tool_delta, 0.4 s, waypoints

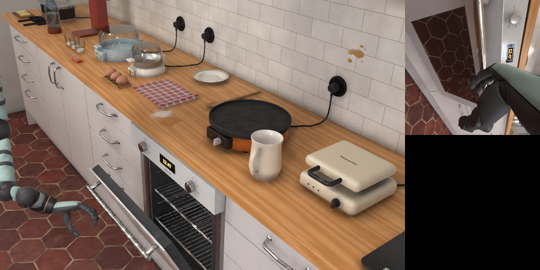R -420 1101 1326, 57 67 -48, 77 -25 58, 59, tips 15 10 124, 24 84 126, 5 84 125, -14 84 122, -36 84 109. Camera 1720, 0 47 88, 100 -1 0

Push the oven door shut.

R504499503500500500501t500500500i500500500m500500500r500500500l500500500
